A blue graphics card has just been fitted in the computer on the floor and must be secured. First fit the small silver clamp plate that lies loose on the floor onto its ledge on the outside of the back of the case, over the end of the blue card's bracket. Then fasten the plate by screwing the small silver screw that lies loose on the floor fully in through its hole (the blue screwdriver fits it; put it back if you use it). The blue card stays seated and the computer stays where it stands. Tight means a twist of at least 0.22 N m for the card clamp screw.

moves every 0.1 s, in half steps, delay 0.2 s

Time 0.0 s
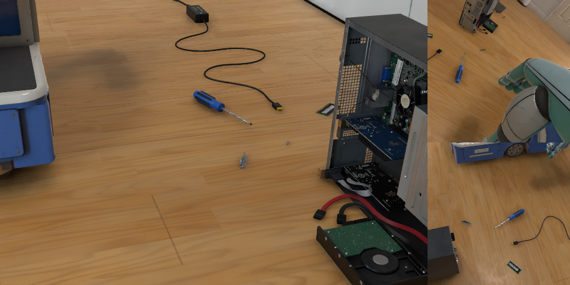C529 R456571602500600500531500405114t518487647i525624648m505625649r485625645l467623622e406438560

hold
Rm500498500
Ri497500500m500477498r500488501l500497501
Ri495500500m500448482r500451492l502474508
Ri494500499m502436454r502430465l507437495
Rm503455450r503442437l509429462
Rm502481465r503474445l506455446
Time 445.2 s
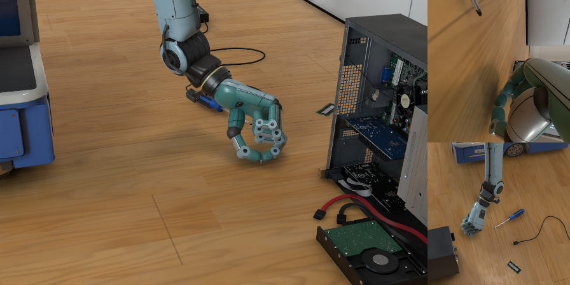C529 R528643494516568429598500521000t521545628i523563630m508552579r488549570l474548563e458497513

R500504500
R500506500
hold
hold
hold
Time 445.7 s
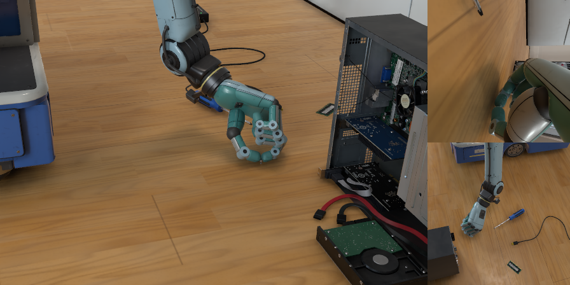C529 R528643494516568429598500521000t521545628i523563630m508552580r488549571l475548565e457498513

hold
hold
hold
Rt501502499m500500502r500500501l500500501
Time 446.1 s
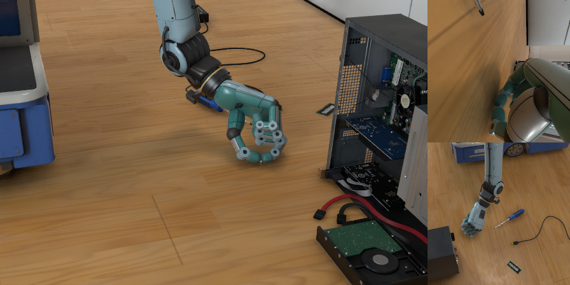C529 R528643494516568429598500521000t521545628i523563630m508552580r488549571l475548565e457498513

Ri500498499r500499502l500499502
Rm499500502r500499502
Rm499500502r500499502l501499502
Rm500500502r500500502
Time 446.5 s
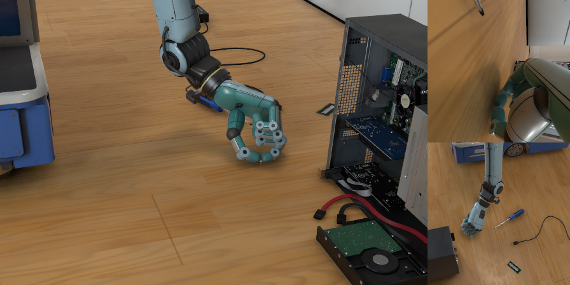C529 R528643494516568429598500521000t521545628i523563630m508552582r488549573l474547566e457498513

Rt500501500m500500502
Rm500500502l500500501
Ri500499500m500500501
Rm500500499
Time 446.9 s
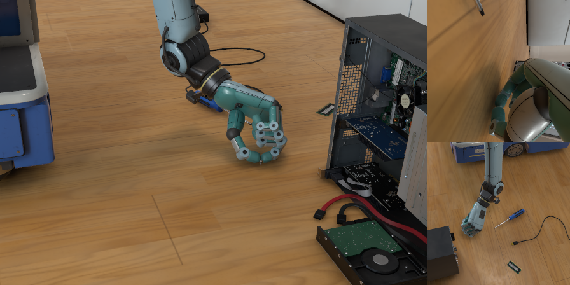C529 R528643494516568429598500521000t521545628i522563630m508552584r488549575l475547567e457498513

R501498498t500500499i500501500l500500499
Rt500499500
Rt500498500i500502500
Rt500497500i499505500m500500501r500500501l501500501
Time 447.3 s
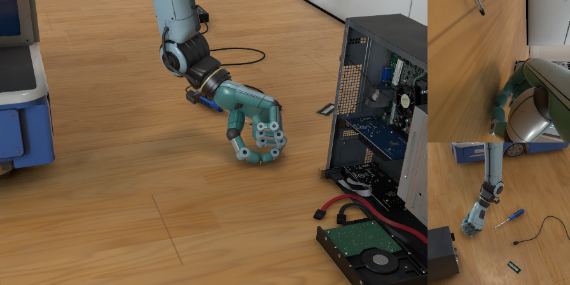C529 R528644494516568429598500521000t521545628i522564630m508552583r488549575l474547568e457498513

Rt500494500i499508500m500500503r500500502l501500502
Rt500493500i499508500r500500502
Rt500496500m500500503r500500502l500500502
Rm500500502r500499502l500500502
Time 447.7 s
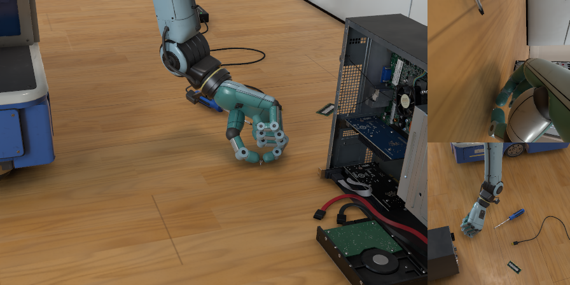C529 R528643494516568429598500521003t521540628i522570630m508552585r488549576l475547569e457498513

Rm500500502
hold
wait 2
R501498498512500503500
R500496496526500507500
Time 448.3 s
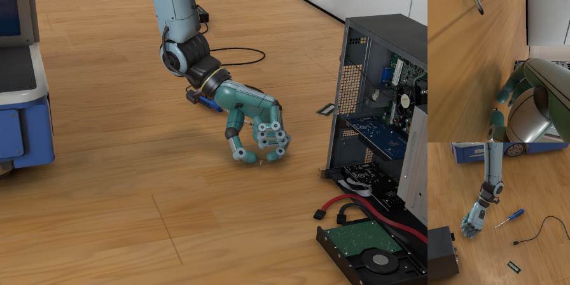C529 R528643494516568429598500521008t520537628i521574630m508552588r488548579l474546571e457498513

R501494494537500509500
R499494490543500510500
R501494491546500509500
R501494491546500509500
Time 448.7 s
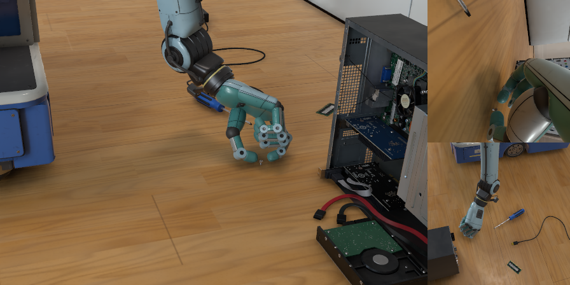C529 R528643494513579440598500522008t521537628i521574630m508552588r488548579l474546571e462491508

R499496490548502511500
R499498490545502511500
R501498491547500512500
R501498491546500509500
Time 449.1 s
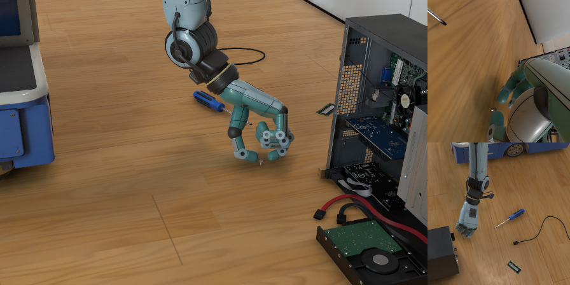C529 R528643493509591460598500521008t521537628i521574630m508552588r488548579l474546571e465484499

R501500491546500509500
R499502490546500509500
R499504490548500511500
R502504489545500511500
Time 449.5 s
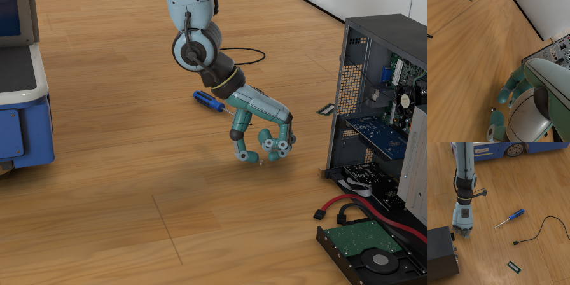C529 R528644493504598483598500521008t521537628i521574630m508552588r488548579l474546571e466482489

R498504492532500508500
R499502494520500505500
hold
hold
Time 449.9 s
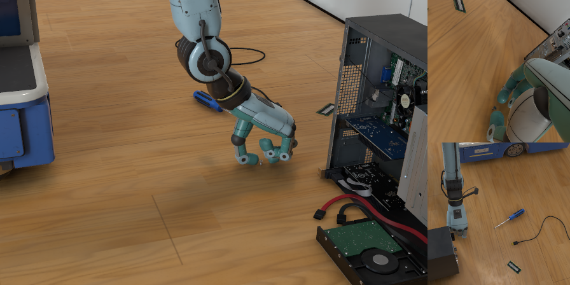C529 R528644493500600502598500521008t521537628i521574630m508552588r488548579l474546571e467483480

hold
hold
hold
R500502500
hold
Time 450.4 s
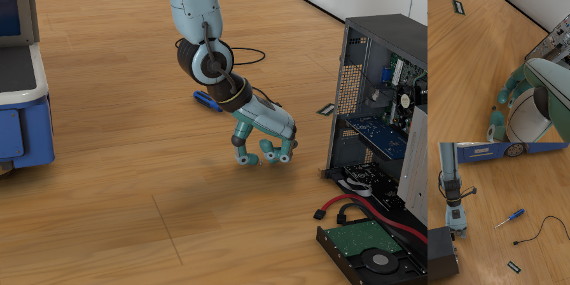C529 R528644493499600504598500521008t521537628i521574630m508552588r488548579l474546571e467483479

hold
hold
hold
hold
R499500502
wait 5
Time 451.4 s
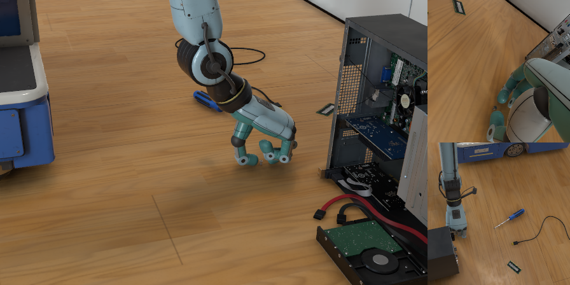C529 R528644493499600504598500521008t521537628i521574630m508552588r488548579l474546571e467483479

Rt500504500i500496499
Rt500505500i500494499
hold
Rt500503500i501495500
Rt500502500i500495500
Rt500503500
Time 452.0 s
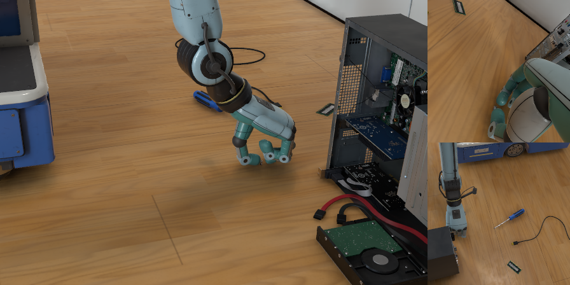C529 R528644493499600504598500521000t521542628i522568630m508552588r488548579l474546571e467483479

Rt500504500i500495500
Rt500504500
Rt500504500i500497500
Rt500500499i500499499
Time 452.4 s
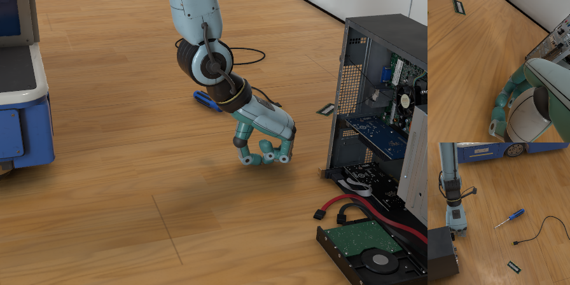C529 R528644493499600504598500521000t521546628i522563630m508552588r488548579l474546571e467483479

Rt501502498i501496497m500500498r500500498l501500498
Rt501503498m500500496r500500496l501500497
Ri501496498
Rm500500496r500500496l501501497
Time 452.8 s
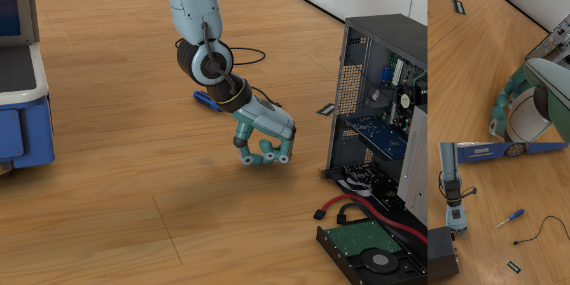C529 R528644493499600504598500521000t521546628i522563630m508552586r488548577l475547569e467483479

Rm500500496r500500497l501501497
Rm500500496r500500497
Rm500500496r500501497l500500497
hold
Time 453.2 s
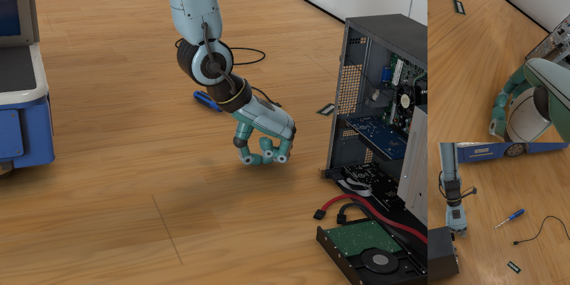C529 R528644493499600504598500521000t521546628i523563630m508552581r488548573l475547565e467483479

Rm500501497r500501498l500501498
hold
Rr499501498l500501499
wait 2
R500500500r500502499
hold
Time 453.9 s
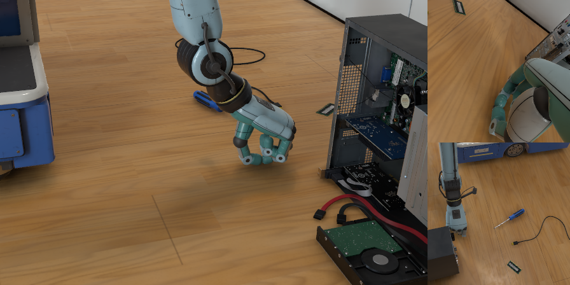C529 R528645493499600504598500521000t521546628i523563630m508553577r488551568l474549562e467483479

hold
R500502500
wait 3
R500498500
R500494500
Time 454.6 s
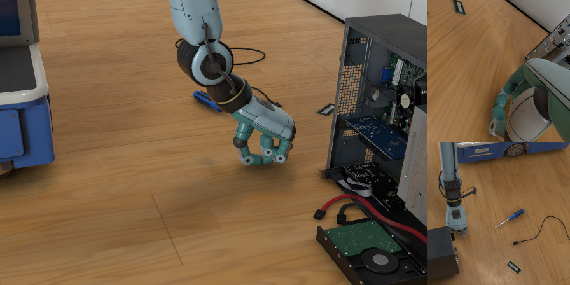C529 R528645493499600504598500521000t521546628i523563630m508553577r488551568l474549562e467484479

R500490500
R500486500
hold
hold
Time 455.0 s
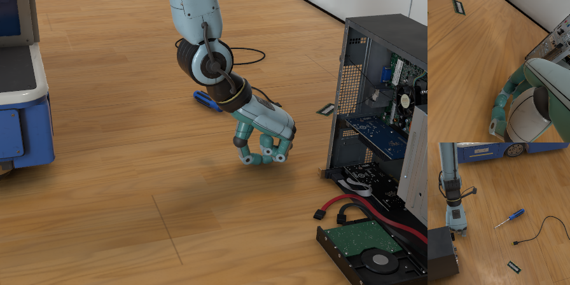C529 R528644493499600504598500521000t521546628i523563630m508553577r488551568l474549562e467483479

hold
hold
R498496503492488498500
R496494507483476494500
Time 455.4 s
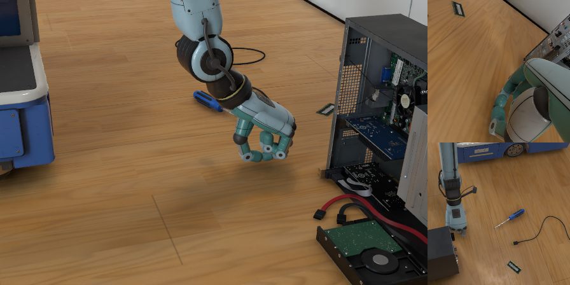C529 R528643493499600504598500521000t521546628i523563630m508553577r488551568l474549562e468482479

R494490510476466490500
R491490511474462489500
R492488509472462488500
R492488509471460489500
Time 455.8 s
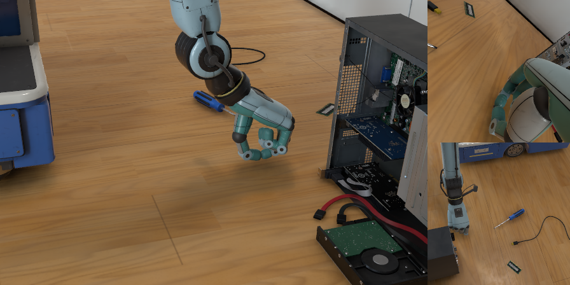C529 R527642494504600494594499535000t521546628i523563630m508553577r488551568l474549562e467480481

R494488510471460489500
R494488510471460489500
R495486511471462489500
R494486510471462489500
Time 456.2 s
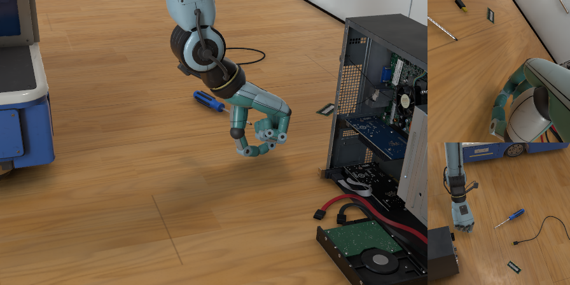C529 R526640495512597480584500554000t521546628i523563630m508553577r488551568l474549562e467478484

R495486509470462488500
R499484509470462488500
R499486506470462488500
R501486506470462488500
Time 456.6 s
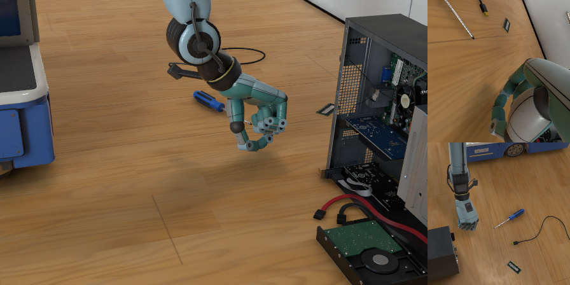C529 R526637496524592469571505570000t521546628i523563630m508553577r488551568l474549562e466476487

R506486501470462488500e489494510
R508486498470462488500
R512486496470462488500
R515486495470462488500
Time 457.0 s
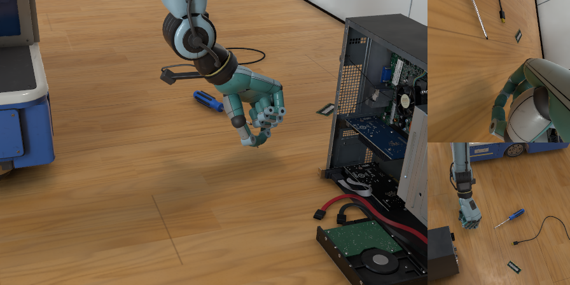C529 R527635496537584460557514581000t521546628i523563630m508553577r488551568l474549562e465475488

R516486493470462488500
R518486494469462490500
R516488493467462489500
R517488496468464487500
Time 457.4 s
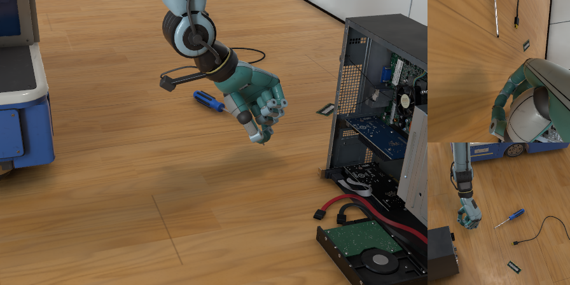C529 R530632495550575456540525588000t521546628i523563630m508553577r488551568l474549562e464474489

R517488496468464487500
R517488496468464487500
R518488497468464487500
R517490499468464487500
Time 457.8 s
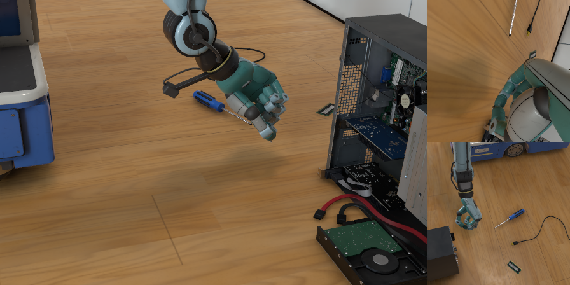C529 R533630494564563455525538589000t521546628i523563630m508553577r488551568l474549562e464475489

R518490502468464487500
R518490502467464489500
R518490502467464489500
R518490502467464489500
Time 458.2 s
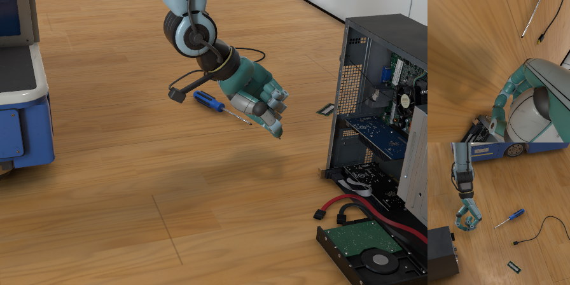C529 R537628494576551459511552585000t521546628i523563630m508553577r488551568l474549562e463475489

R515492502468464487500
R517492503468464487500
R518494502468464487500
R521494501466464486500
